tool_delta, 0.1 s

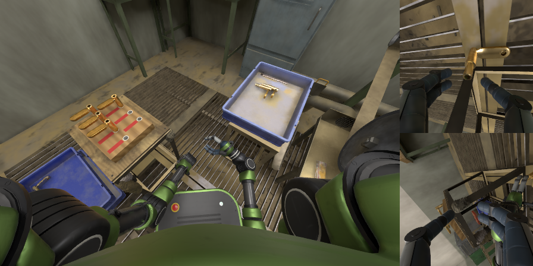R 42 676 352, -83 32 46, 9 89 -44, 40, tips 0 -29 146, 12 28 146, -12 28 146. L -137 1005 343, -6 91 41, -80 20 -57, 50, tips 0 34 145, 12 -33 147, -12 -33 147. Base. Head -4 58. Camera 1139, 0 85 53, 100 0 0

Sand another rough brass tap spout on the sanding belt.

R500500500500500500501t500500500i500500500m500500500 L506504523500500500501t500500500i500500500m500500500 B500500500 E500500
